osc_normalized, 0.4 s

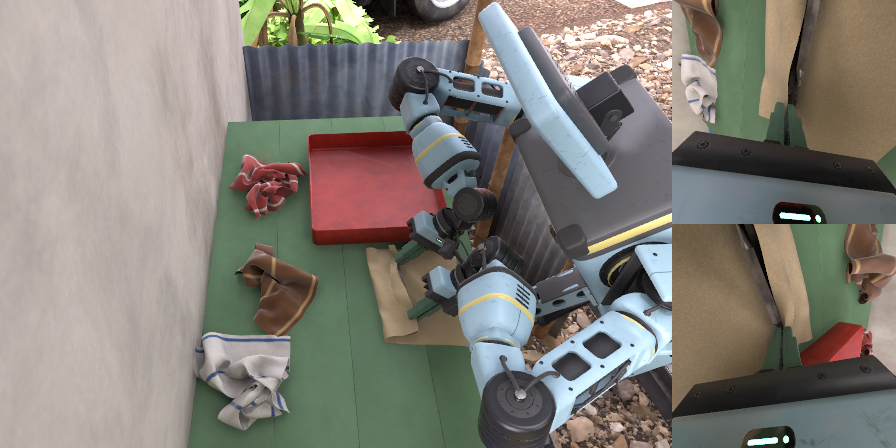R 450 -30 28, 65 0 -76, 76 0 65, 1. L 442 120 31, 64 0 -77, -77 1 -64, 4. Base. Camera 642 735 974, -4 -68 -73, -100 6 0

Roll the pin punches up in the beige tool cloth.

[-0.059, -0.001, 0.002, 0.000, 0.000, 0.000, 0.70, -0.031, 0.003, 0.003, 0.000, 0.000, 0.000, 0.69, 0.000, 0.000, 0.000]
